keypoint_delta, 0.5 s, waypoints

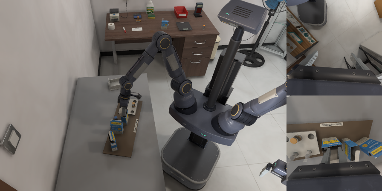R -122 989 771, -9 98 -20, -11 -21 -97, 24. L 565 842 280, 0 100 0, 81 0 -59, 110. Base. Camera 1930, 0 73 68, 100 0 0

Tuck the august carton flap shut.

R470448484519499563514513520 L501500500499500500499500500 B500500500
